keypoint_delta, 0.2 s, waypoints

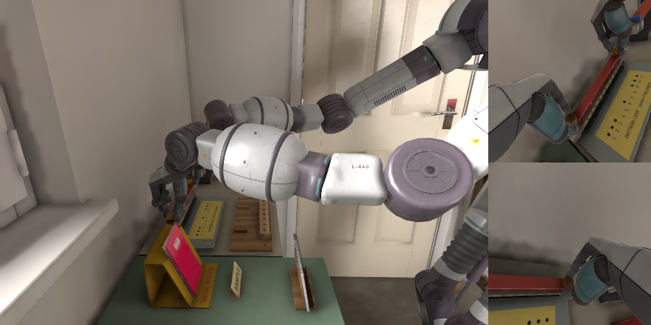R -196 395 936, 0 100 -1, -88 0 48, 7, tips 19 40 153, 24 77 154, 9 56 78. L -209 394 696, -1 100 0, 83 1 -55, 7, tips 24 -39 152, 23 -78 154, 9 -56 78. Base. Camera 485, -1 34 94, 100 2 0

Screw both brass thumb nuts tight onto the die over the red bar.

R502501500493500503507500499t508524492i504477491m500500500 L500499502492500502506500499t499477492i504523492m500500500 B500500500
